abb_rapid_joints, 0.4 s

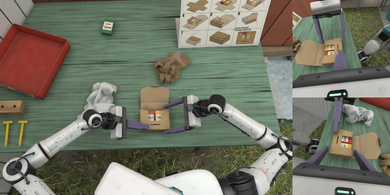R joints 20 57 -27 124 -96 68 -33, 394 -140 49, 17 64 -75, 97 -25 1, 108. L joints 76 39 -94 104 -61 44 -59, 382 -35 60, -18 -75 -63, -97 25 -1, 0. Torso joints 294. Base. Camera 121 32 1144, 34 -9 -94, -27 -96 0
T_ROB_R: MoveAbsJ [20.2,57.3,-27.3,123.9,-95.9,67.9,-33.4], vmax, fine, tool0;
T_ROB_R: g_MoveTo 107.8;
T_ROB_L: MoveAbsJ [76.4,39.4,-94.2,104.4,-61.4,44.4,-59.4], vmax, fine, tool0;
T_ROB_L: g_MoveTo 0.0;
Set_torso [293.8];
Set_base [0.0,0.0,0.0];

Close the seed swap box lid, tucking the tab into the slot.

T_ROB_R: MoveAbsJ [24.4,58.0,-25.7,125.7,-92.8,71.4,-29.9], vmax, fine, tool0;
T_ROB_L: MoveAbsJ [76.4,39.0,-94.9,104.0,-62.1,44.5,-58.9], vmax, fine, tool0;
Set_base [-0.1,0.0,0.0];
